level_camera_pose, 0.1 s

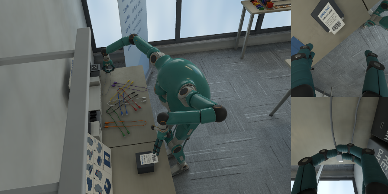R -417 1518 1974, 2 100 7, -99 3 -12, 3, tips 0 -13 129, 12 2 131, -12 12 130. L 44 1317 962, -1 100 -1, 60 1 80, 126, tips 0 75 145, 12 -74 147, -12 -74 147. Base. Camera 2312, -3 69 73, 100 5 0
R396879743502600507401503488003t500500500i500500500m500500500 L511829491499600499560501580126t500500500i500500500m500500500 B500500500

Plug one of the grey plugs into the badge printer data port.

R397879744502600507401503488000t500503498i500497498m500498498
